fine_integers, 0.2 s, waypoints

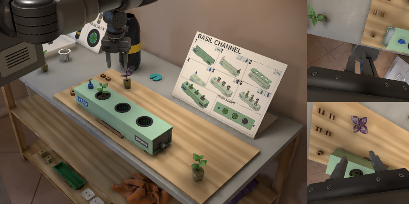R 540 -87 967, -2 0 -100, 46 -89 -1, 58. L 420 179 1054, 0 0 -100, -17 -99 0, 13. Base. Camera -425 -947 1682, 67 47 -57, 58 -82 0
53975,-8704,96694,-30485,-7489,235,5814,42031,17856,105368,31274,-2641,24,1273,0,0,0

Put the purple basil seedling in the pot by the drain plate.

59113,-7649,95376,-30926,-5621,58,5814,41976,17918,105380,31270,-2639,29,1273,16,0,4
